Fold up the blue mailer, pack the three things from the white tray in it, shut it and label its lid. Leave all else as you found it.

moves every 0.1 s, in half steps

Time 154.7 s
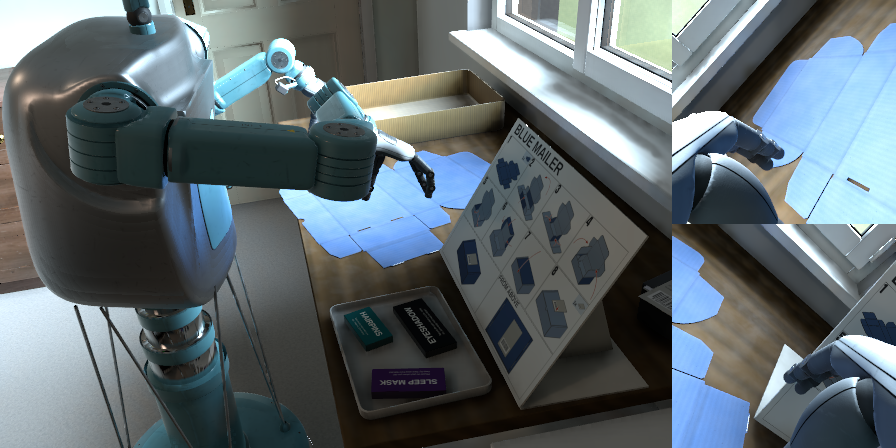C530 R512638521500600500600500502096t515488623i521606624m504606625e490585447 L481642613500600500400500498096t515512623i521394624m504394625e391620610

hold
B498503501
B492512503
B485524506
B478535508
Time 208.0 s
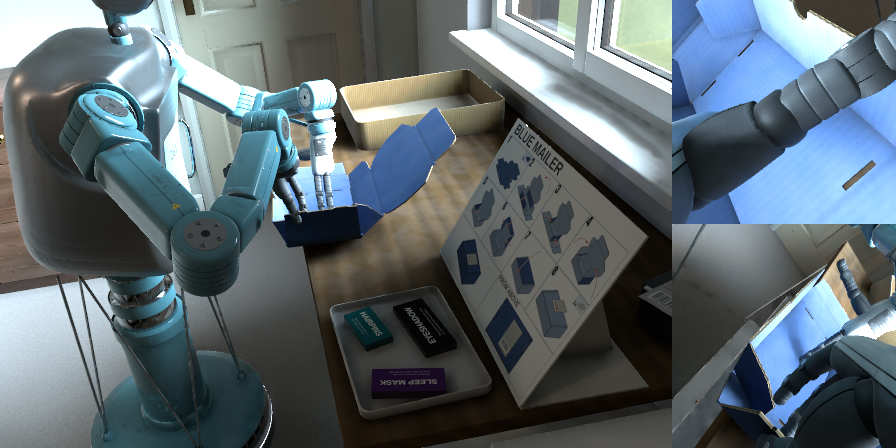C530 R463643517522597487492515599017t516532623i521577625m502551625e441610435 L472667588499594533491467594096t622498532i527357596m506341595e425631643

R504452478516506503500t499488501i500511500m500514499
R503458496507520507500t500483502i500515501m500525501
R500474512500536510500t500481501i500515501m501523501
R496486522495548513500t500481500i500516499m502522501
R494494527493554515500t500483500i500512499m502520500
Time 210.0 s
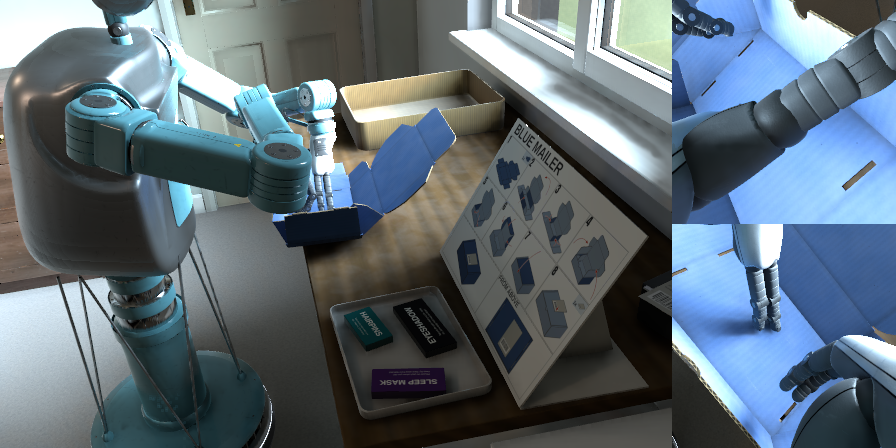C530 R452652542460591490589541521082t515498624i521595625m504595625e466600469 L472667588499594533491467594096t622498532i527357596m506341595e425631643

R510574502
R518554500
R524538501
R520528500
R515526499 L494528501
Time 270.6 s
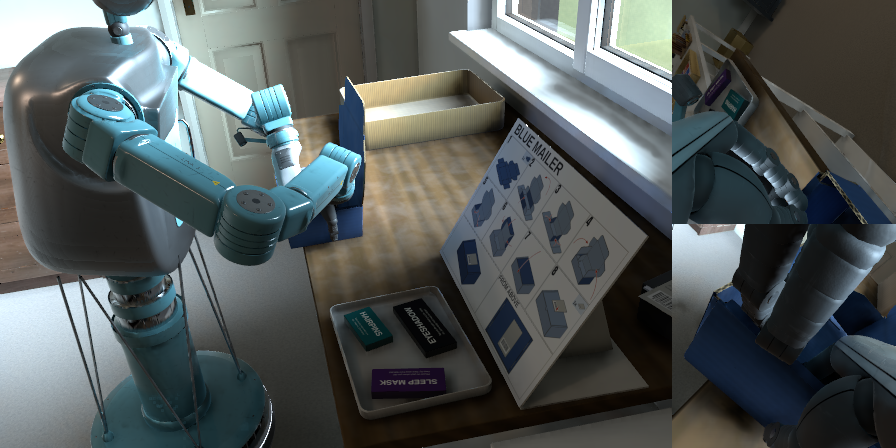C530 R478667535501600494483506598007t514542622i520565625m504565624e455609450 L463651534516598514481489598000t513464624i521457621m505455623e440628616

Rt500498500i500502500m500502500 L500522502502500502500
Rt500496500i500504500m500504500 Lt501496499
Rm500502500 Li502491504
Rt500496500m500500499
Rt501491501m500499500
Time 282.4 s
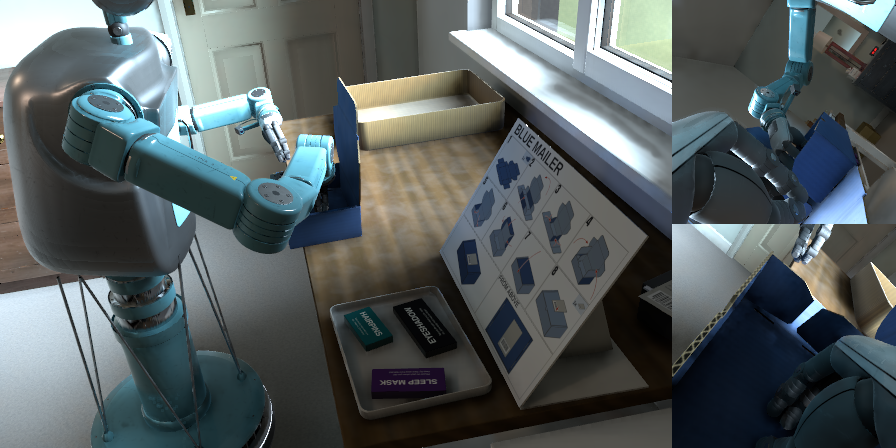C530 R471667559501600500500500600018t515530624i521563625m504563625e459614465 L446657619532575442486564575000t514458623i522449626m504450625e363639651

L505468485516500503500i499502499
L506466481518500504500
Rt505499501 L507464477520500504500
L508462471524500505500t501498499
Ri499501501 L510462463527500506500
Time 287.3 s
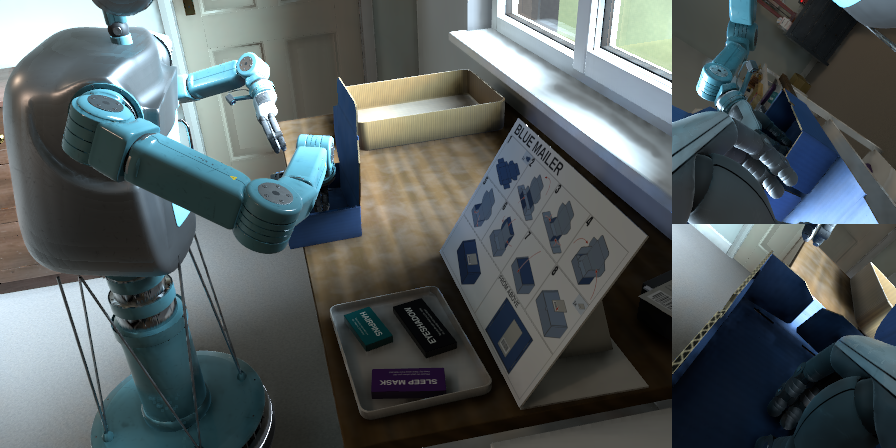C530 R471667559501600500500500600018t515531624i521564625m504563625e459614465 L444649618526592472482533593034t515478624i521429625m504429625e362624664

L481520563441500488500
Rt504499501i499501501 L483532556443502488500
L489546543449502492500
L495558524460502494500
Ri500502501 L500562508476502497500
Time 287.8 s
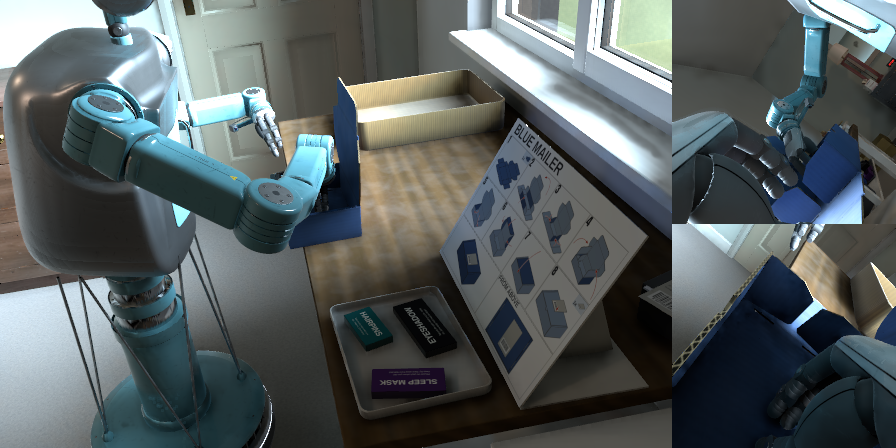C530 R471667560501600500500500600018t515530625i520563626m504563625e459614465 L440657630535566433487574566034t515478624i521429625m504429625e361636653

L503558496490502498500
L507550487496502499500
L508536479
Ri501503500 L508522473
L507510467
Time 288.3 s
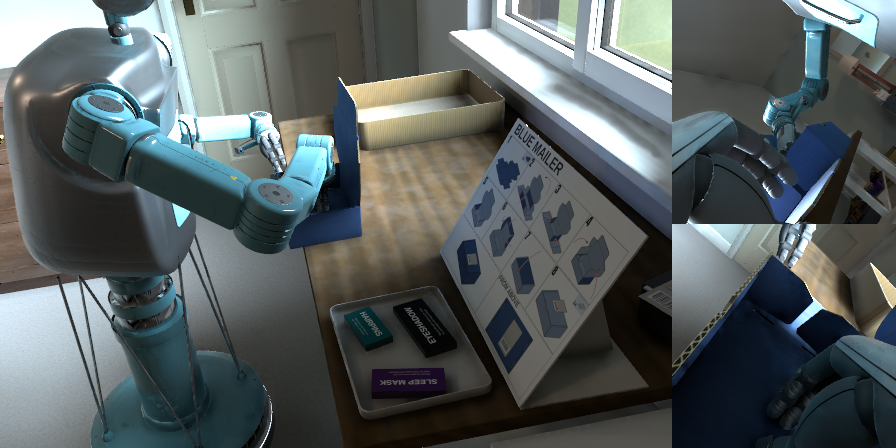C530 R471667560501600500500500600018t515530625i521563626m504563625e459614465 L441668627535561429489578562034t515478624i521429625m504429625e365641648

L507502465
Rt504499500 L508500471
L506500481
hold
hold
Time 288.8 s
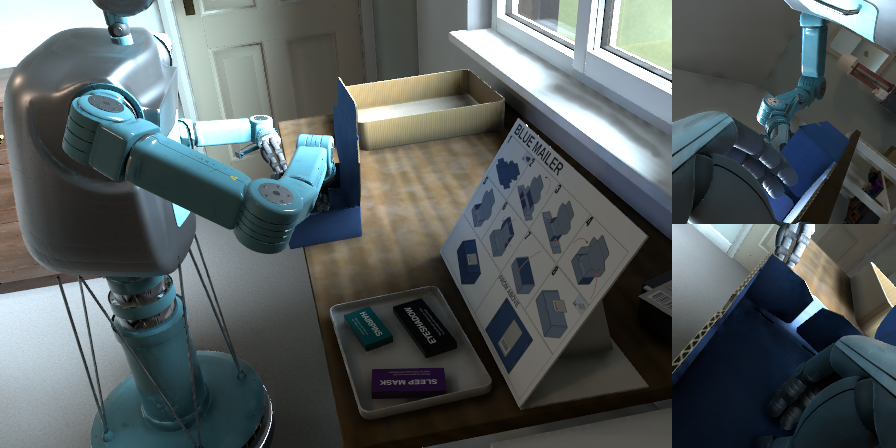C530 R471667559501600500500500600018t515530624i521563625m504563625e459614465 L443668620535562429489578562034t515478624i521429625m504429625e364643646

hold
L502498500t500496500i500504500m500505500
L502494502502500500500i500505500
L504486503506500501500t500496500i500505500m500505500
L506480501508500502500t500496500i500505500m500506500e491486514
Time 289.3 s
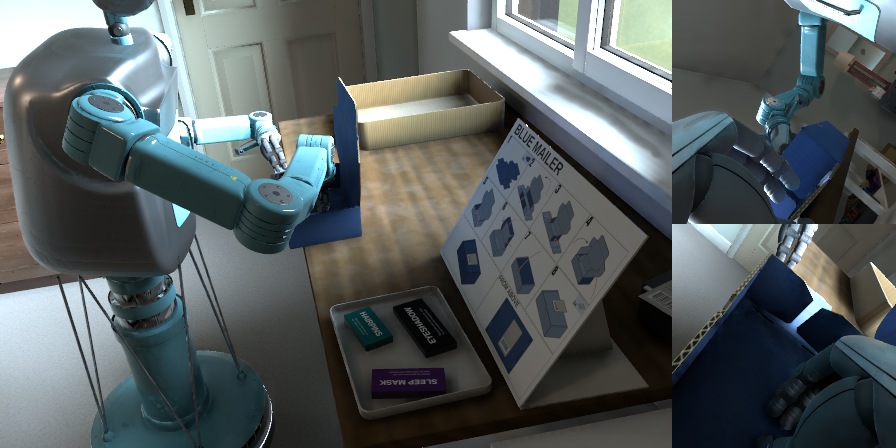C530 R471667559501600500500500600018t515530624i521563625m504563625e459614465 L443666620534564431488576564025t516474624i521434625m504434626e363642646

L506478499507500504500i500505500m500506500
Rt504499501 L508476500509500504500t500502500i500505500m500506500
L511474498512498502500i500505500m500506500
L513472497514498503500i500505500m500506500
Ri500501501 L511468494516500503500i500505500m500506500
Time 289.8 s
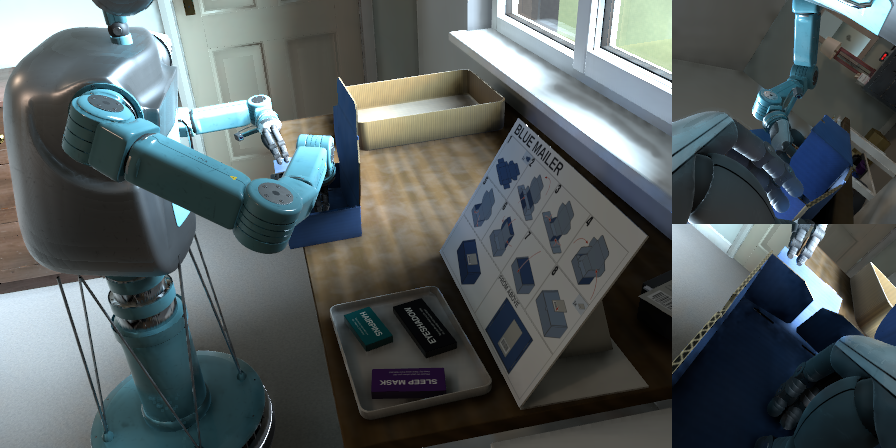C530 R471667559501600500500500600018t515530624i521564625m504563625e459614465 L445659620533572438486568572018t516476624i521442626m504444626e362638651

L510468492516500503500i500505500m500506500
L507468487516500503500t499499500i500506500
L506466483518500504500t499498500m500501499
L505464476520500504500t500493499i499503499m501501499
L506462473522500504500t500486497i499505497m501503498
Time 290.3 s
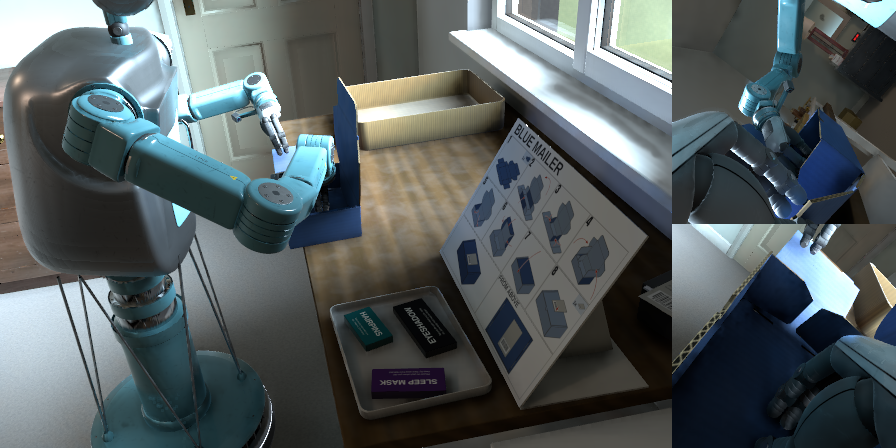C530 R471667560501600500500500600018t515530624i521563626m504563625e459614465 L447651616530582452484554582010t515474624i521449625m504449625e362634656

Ri500502501 L509462465525502505500t501480495i499508495m501505497
L511462457529502506500t502483495i499507496m500505497
Rt503500501i500503501 L512464449534500505500t502486496i499508497m500505498
L512466443536500505500
L512472441537500508500t501487496i500509497m500505499
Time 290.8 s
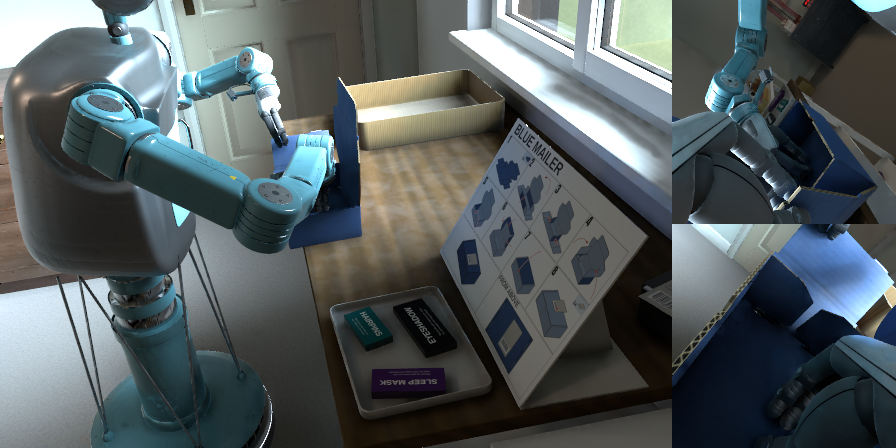C530 R471667560501600500500500600018t515530625i521563626m504563625e459614465 L449641604525594479483526595000t515466623i520453623m504452624e373624668

Ri500503500 L512478439537500510500t502485495i500510496m500506498e614490511
L517486436537500510500m500506498e635532468
L524490431537500508500t502484495m501506498e655540440
L521494439536498505500
Rt504499500 L514496452528498504500
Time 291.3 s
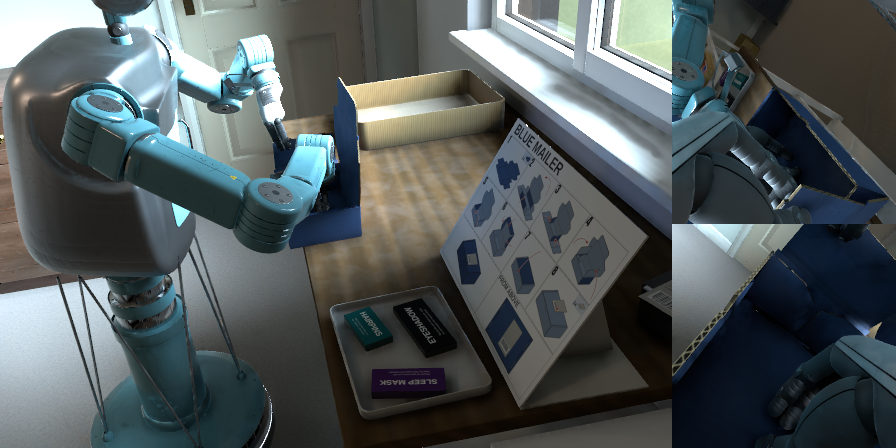C530 R471667559501600500500500600017t515531625i521564625m504563625e459614466 L452638590519598510481494598000t516466623i520453624m505453625e408626660

L506500473522500504500
L503506495520500504500
L500514512520500504500t501484495m500507496e524476503
L498522522521500506500e514466519
L496530528519500506500e502472519
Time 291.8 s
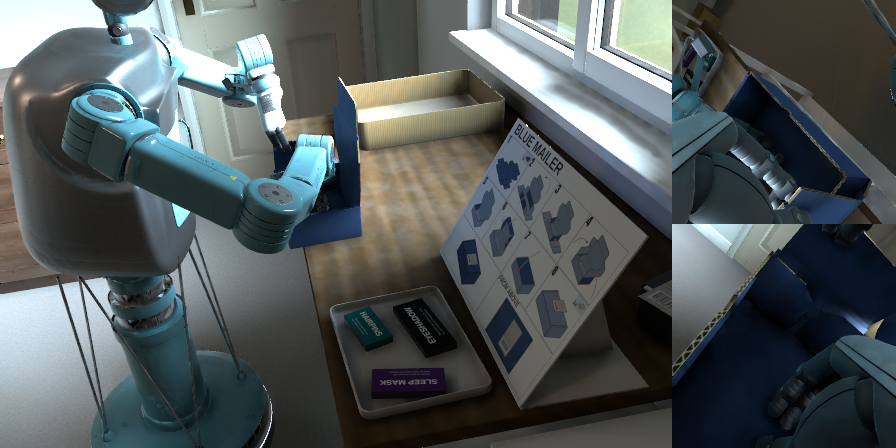C530 R471667559501600500500500600018t515530624i521564625m504563625e459614465 L452639590517594530482473595000t515467623i520454623m504454625e421622656

L497534526517500506500
Ri501501501 L497538524515500505500
L498540520513500505500
L499536516509500504500
L500530510507500504500
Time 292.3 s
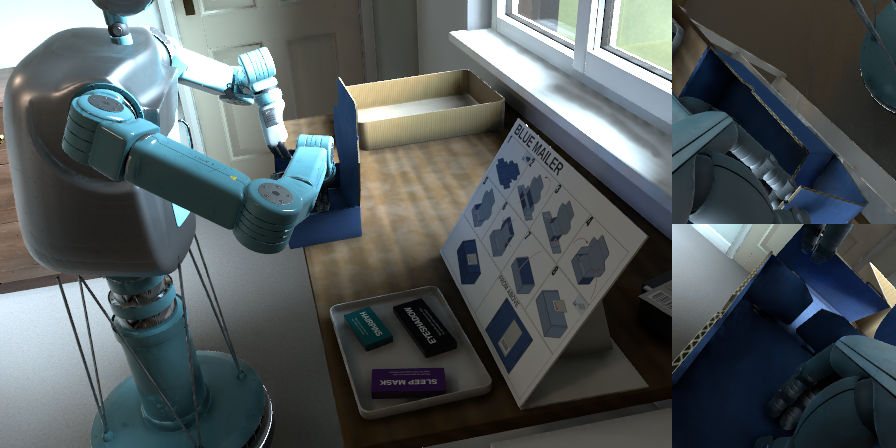C530 R471667560501600500500500600018t515530624i521563626m504563625e459614465 L450648596513589543482459590000t515467623i520454623m504453625e419621658

L501520506
hold
hold
Lt502484495i500508497
Ri500502500 L500500508494500501500t501492498i500504499m500503499
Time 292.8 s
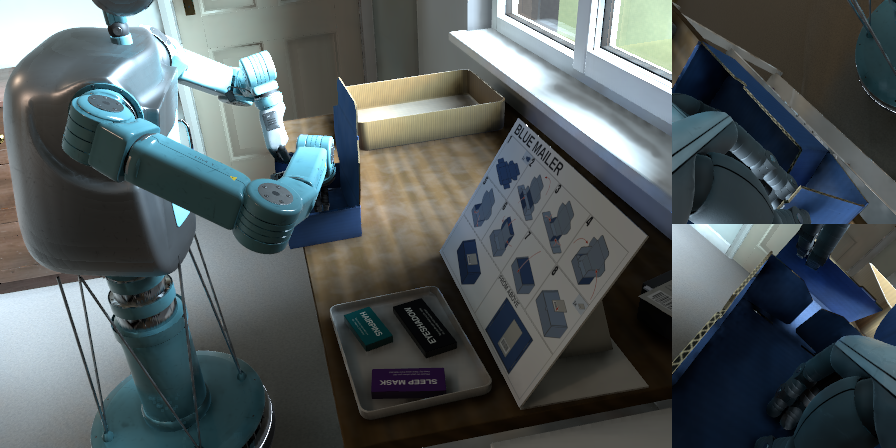C530 R471667560501600501500499600018t515530624i521563626m504563625e459614465 L450649597513589544483458589000t515467624i520454624m504453625e418622658

L498496518486500499500t500501500i499500500m500500499
L498490528478502496500i500499500m500499500
L497484536473502494500t500501500i500497500m500498500
L496482540468500496500t500501500i500497500m500497500
L494478540468500496500t500503500i500496500m500496500
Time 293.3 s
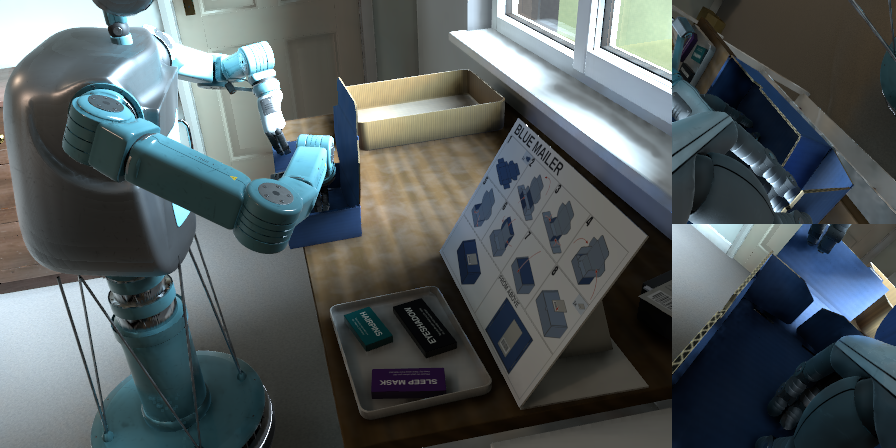C530 R471667559501600500500500600018t515530624i521564625m504563625e459614465 L449645604516596523482480596004t515470624i520451624m504451625e402614671

L495464536475500495500t500509500i500486501m500487500
Ri499501501 L496454532478500498500t500513500i500482501m500479501
L498462540475496503500t500516500i501480501m500477500
Ri500500501 L501478553466494507500t500516500i501480500m500484500
Rt504500501i500501501 L504494560462494509500t500509500i501486500m500488500
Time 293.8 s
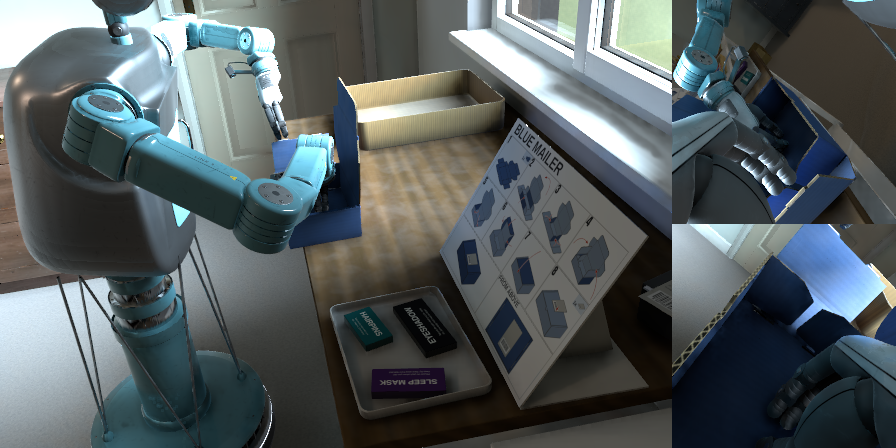C530 R471667560501600500500500600018t515530624i521563626m504563625e459614465 L448637615515599498480505598050t515489624i521424625m504424625e383588681

L511506566460490508500t500503500e470382498
L516516571458488506500t500498500i500497500
L519526575456488503500t500497500
L525538566459492500500m500499500
L538552544464498495500
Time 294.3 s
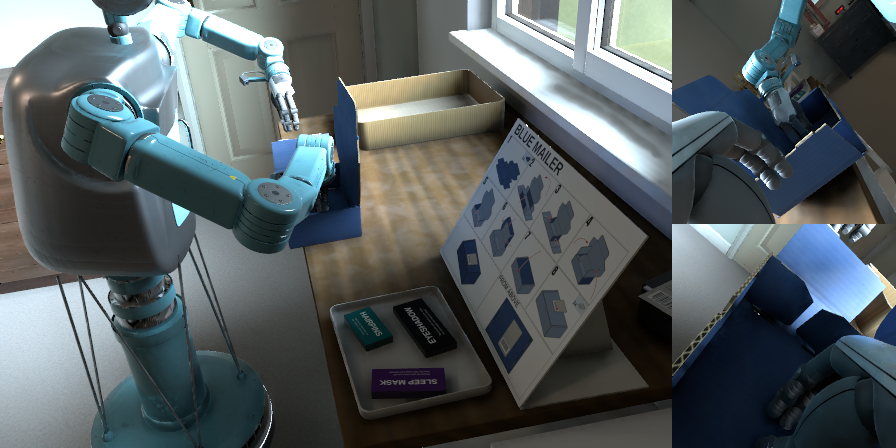C530 R471667560501600500500500600018t515530625i521563626m504563625e459614465 L453643631514592463471540587054t515488624i521419625m504419625e379577681

Ri501502500 L542558513469500494500
L539554479473500492500
L532536455475500491500
Rt504500500 L524514444473500491500
Ri500501500 L518496440475500491500e505558485
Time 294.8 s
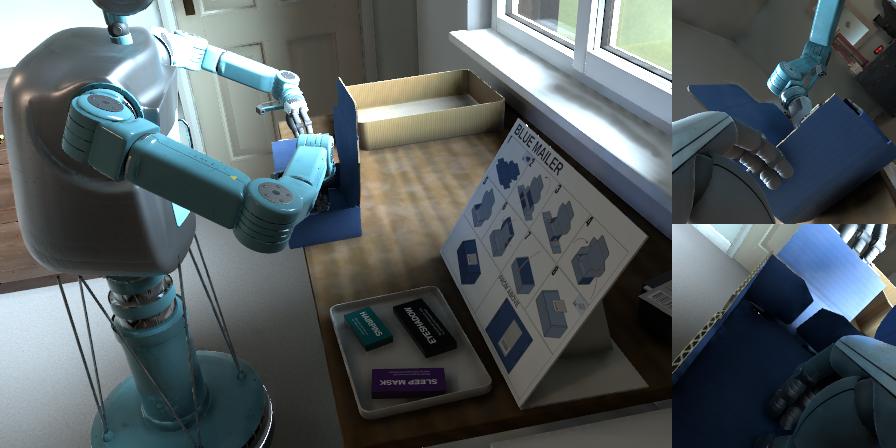C530 R471667559501600500500500600018t515531625i521564626m504563625e459614465 L461652624519579442475561575054t515488624i521419625m504419625e385600679

L514486442479500492500e497554483
L511486445485500495500e495550483
L511488447487500495500e498548481
L510494453488500498500e498544481
L510496463490500498500e501534484
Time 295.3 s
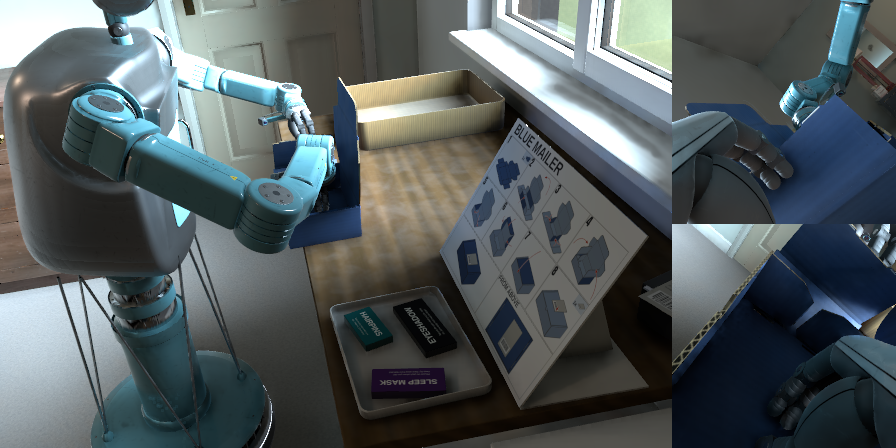C530 R471667559501600500500500600018t515530624i521564625m504563625e459614465 L464648608523568431478573565054t515488624i521419625m504419625e385613674

L508500473494500499500e503530484
L508502479495504497500e506530483
L509504477493508496500e513536478
L510504471490510498500i501499501e518544473
L511504466492508498500e516542471
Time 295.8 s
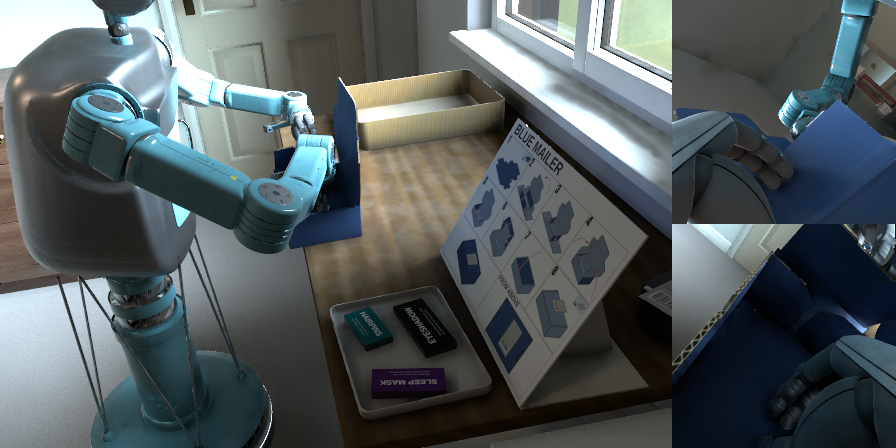C530 R471667560501600500500500600018t515530624i521564625m504563625e459614465 L465648600521563425483578560054t515488624i521419626m504419625e387623669

Ri499500500 L511504464496504499500
L510506463502502500500
L508512463508500502500
Rt504500501 L509514467517500506500i499499500
Ri500500501 L506514473531500508500
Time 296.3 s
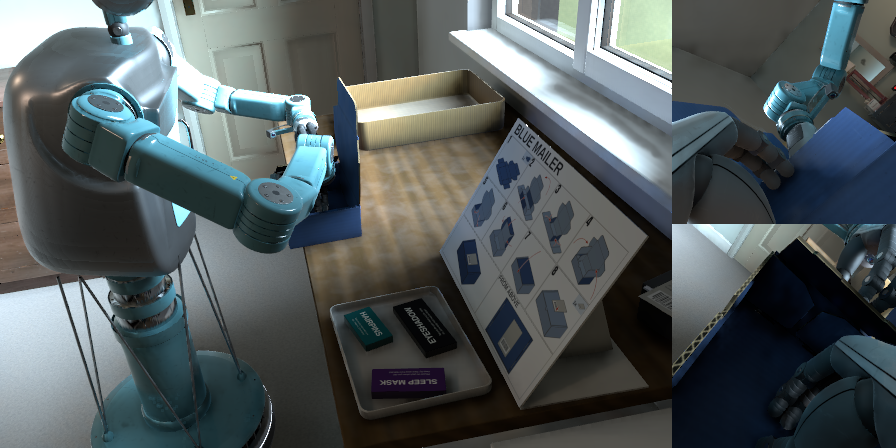C530 R471667560501600500500500600018t515530624i521564625m504563625e459614465 L467650592519567428483575564055t515488624i522418626m504419625e392627665

L506514479543500511500i499500499
L504514482547500512500
Ri501500500 L504518489541500510500
L504526493531498508500
Rt504500500 L503530495525500507500
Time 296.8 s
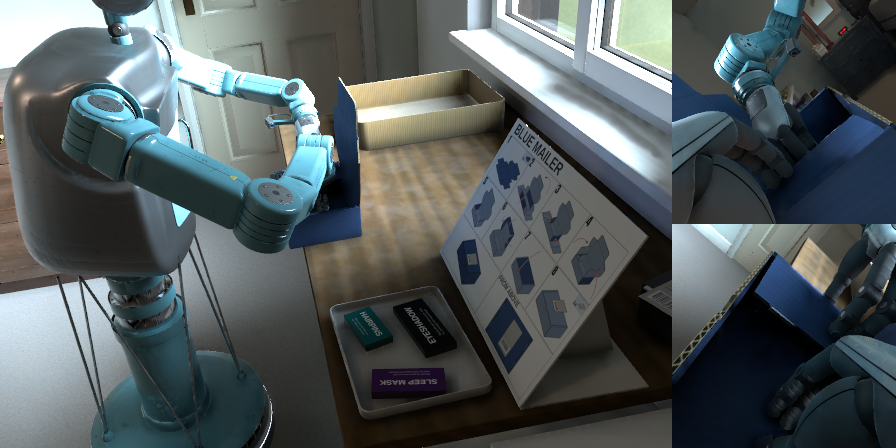C530 R471667560501600500500500600018t515530625i521563626m504563625e459614465 L468656589512590458477543587055t515488624i521418625m504418625e400618669

L502528498525502507500e529488500
L503522505529506508500e533484497
L502518509537508510500
L504518511541508510500i501501500
L503526513541506510500
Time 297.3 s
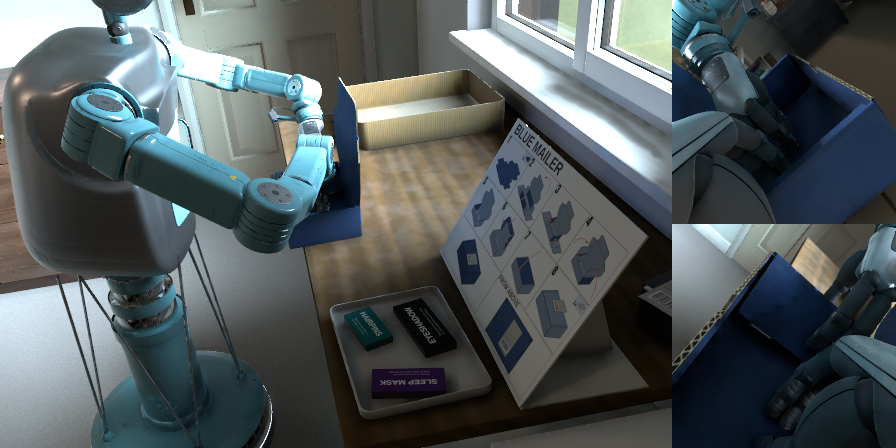C530 R471667560501600500500500600018t515530624i521563625m504563625e459614465 L468662591503599487480513597055t515488624i521418625m504418625e410614668

L505528513531504506500i501501501m500502501
L503524513520502504500
Ri500501500 L502516513
Li499502500m500502500
hold
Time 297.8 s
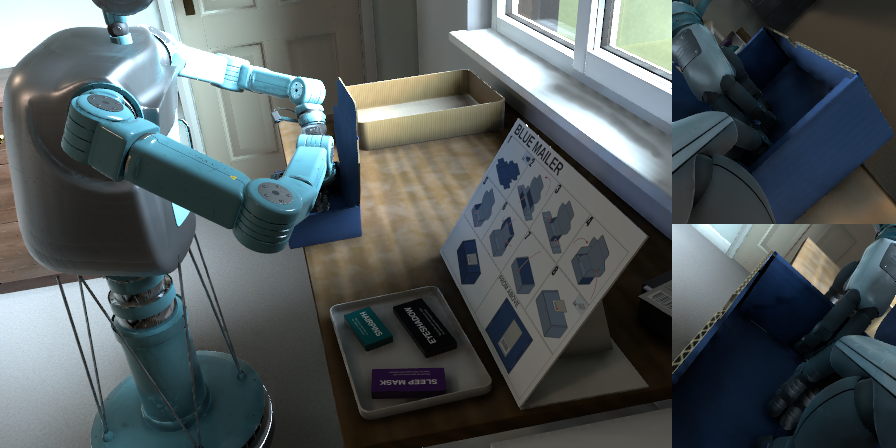C530 R471667559501600500500500600018t515530624i521564625m504563625e459614465 L468666594500600499482501598055t515488624i521418626m504418626e414614666

Lm500502499
L502504502
Lt500495500i500500499
Li500499500m500501500
Ri499500500 Lt500495500
Lt500496500m500501500
Lt500496500m500501500
Ri500499500 Li500499500m500501500
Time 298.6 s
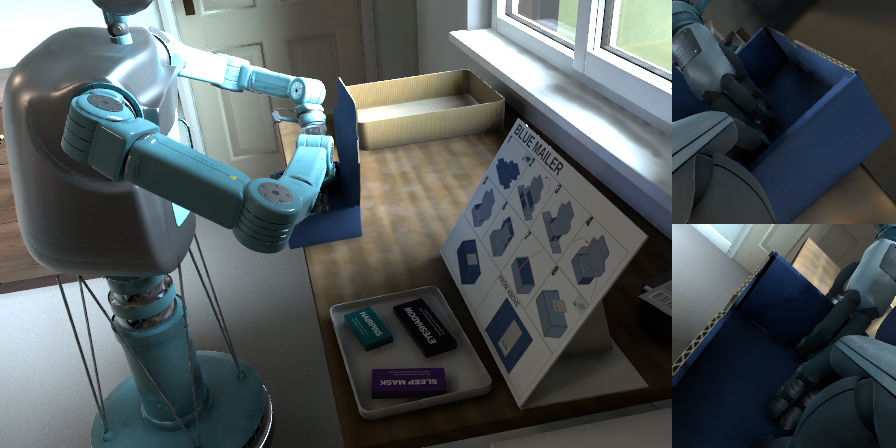C530 R471667559501600500500500600018t515530624i521564625m504563625e459614465 L468666594500600499482501598049t515481624i521417626m504417625e413614666

L502502500502500500500t500497500
Lt500497500
Lm500501500
Lt500498500i500499500
Lt500498500
Lt500498500
Lt500498500
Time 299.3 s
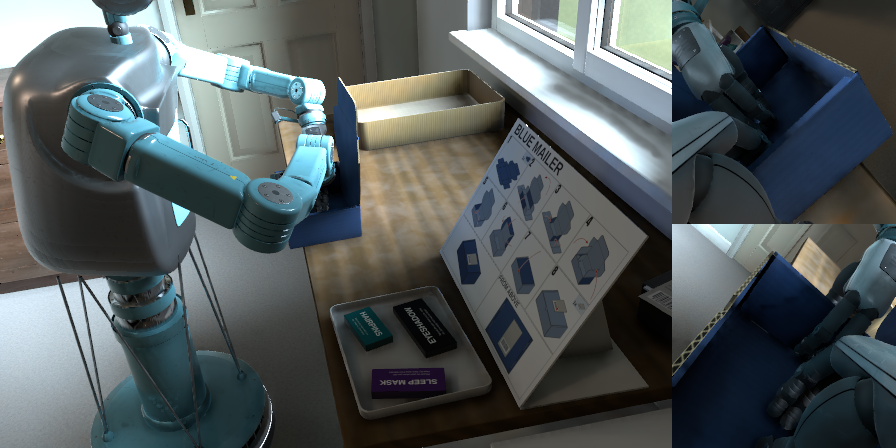C530 R471667560501600500500500600018t515530624i521563625m504563625e459614465 L468666594500600500482500598045t515476624i521415626m504417625e414614666

Ri501499501 Lt500498500
Lt500498500
Lt500498500
hold
Ri500501500 Lt500498500
hold
Lt499498500
hold
Rt503501501i500501500 Lt500498500
hold
Lt500498500
Rt503500500
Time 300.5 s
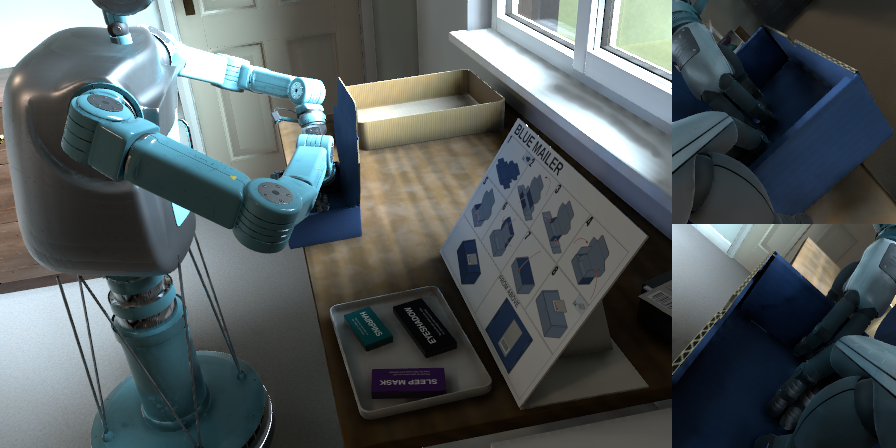C530 R471667559501600500500500600017t515531625i521564626m504563625e459614465 L468666594500600500482500598039t515470624i521415626m504417625e414614666

Lt500498500
hold
hold
Lt500499500
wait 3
Lt500497499i500504500m500503500
Lt501485495i500512499m500507499
Lt503474488i499520497m500511497
Ri499500499 Lt503474487i499521496m500512497
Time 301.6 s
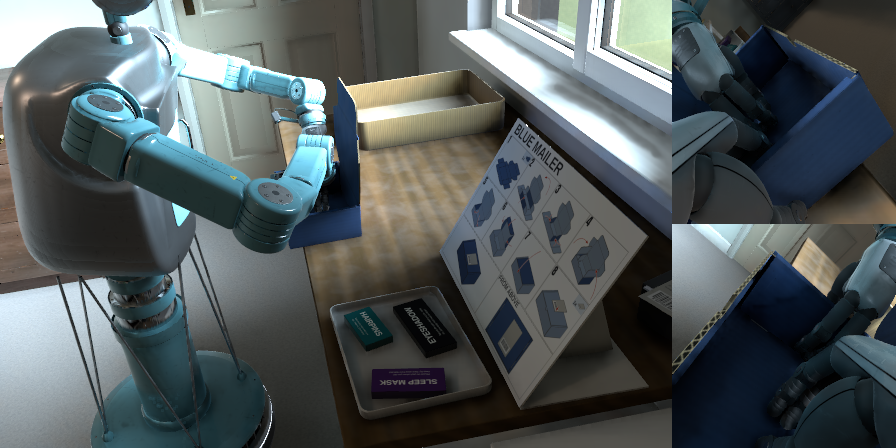C530 R471667560501600500500500600018t515530624i521564625m504563625e459614465 L468666594500600500482500598023t516459621i521421625m504421625e414614666

Ri499500499 Lt503476489i499521496m500512498
Ri500499500
Lt503476488i500519496m500511498
Rt503499501 L502500498498500500500t503475488i500517496m500510498
Ri500501501 Lt503476488i500515496
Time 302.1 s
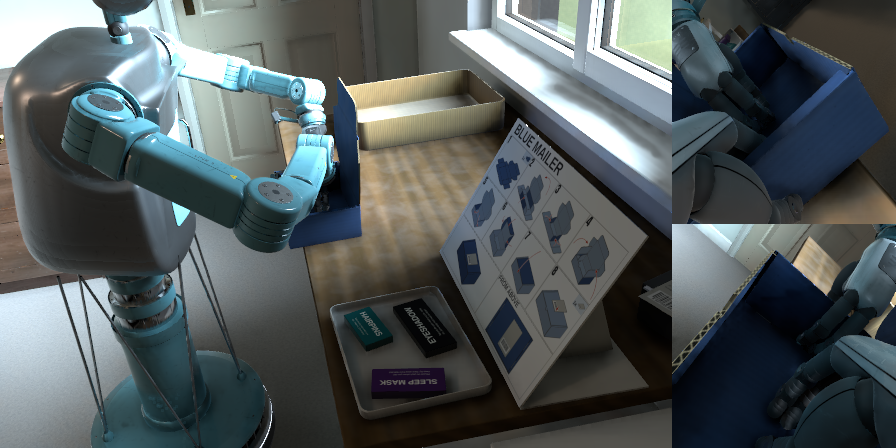C530 R471667560501600500500500600017t515530624i521562625m504563625e459614466 L468666595500600500481500598006t516453620i521432624m504431623e413614666

L501498494496500499500t503476488i500513496m501506499
Lt503476487i499513496m501506499
L502498492496500499500
Ri501502500 L502498492
L504496493496500499500i500513496m500506498
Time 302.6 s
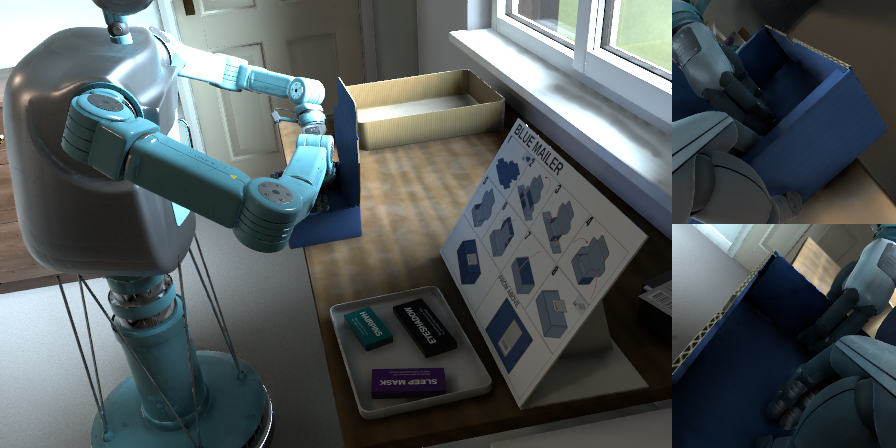C530 R471667560501600500500500600017t515530624i521562625m504563625e459614466 L468666595500600498481502598004t516452621i520433624m505433624e412614666

Ri501503500 L504496493
Ri500502501 L503496495494500499500
Ri500502501
L503496495496502499500
L503496495496502499500
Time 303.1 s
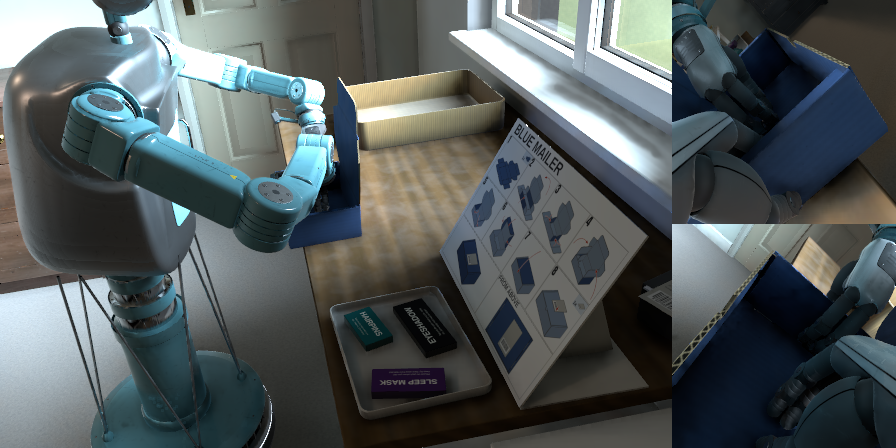C530 R471667560501600500500500600017t515530624i521563625m504563625e459614466 L468666596501600496481504598004t516451621i521433624m504432624e411614667

L501494494496500499500
L501494494496500499500
L503494495496500499500t503475486i499515495m500508497
hold
hold
